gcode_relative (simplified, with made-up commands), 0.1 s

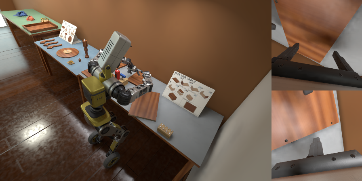R 628 87 781, 47 28 -84, 85 13 52, 0. L 590 263 795, 45 -13 -88, -25 93 -26, 110. Base. Camera -389 -760 1780, 53 53 -66, 76 -64 9

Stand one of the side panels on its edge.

T1 G91 G1 X-0.1 Y1.6 Z-5.7
T2 G91 G1 X0.4 Y-1.6 Z-5.6 A0.0 B0.0 C0.0 S110.0
